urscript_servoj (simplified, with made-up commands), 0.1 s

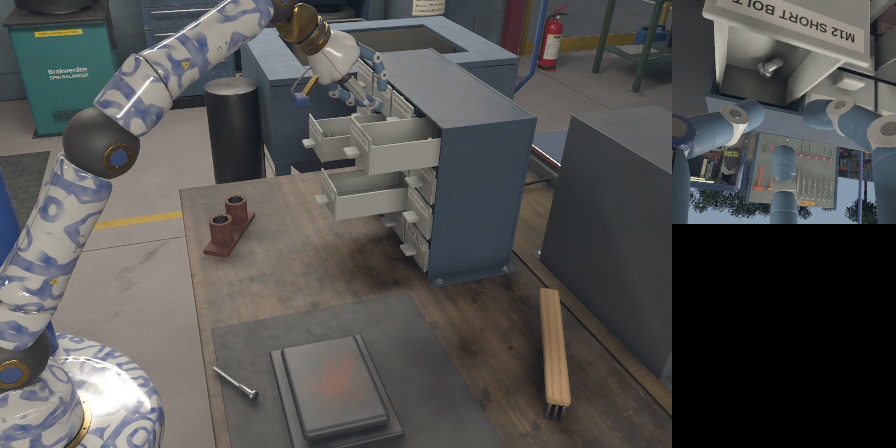R joints -48 28 17 41 -19 69 -56, 454 516 369, 49 49 -72, -49 84 23, 31, tips 0 -24 146, 20 11 146, -21 12 147. Torso joints 524. Camera 706 -448 729, -27 81 -53, 95 31 0
servoj([-0.8300, 0.4907, 0.2981, 0.7221, -0.3391, 1.1981, -0.9709])
rq_move(199)
set_thumb([0.000, -0.024, 0.146])
set_index([0.020, 0.011, 0.146])
set_middle([-0.021, 0.012, 0.147])
set_torso([0.524])

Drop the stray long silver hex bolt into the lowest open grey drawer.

servoj([-0.8709, 0.3981, 0.2630, 0.8113, -0.3535, 1.2946, -0.7930])
set_thumb([0.000, -0.023, 0.146])
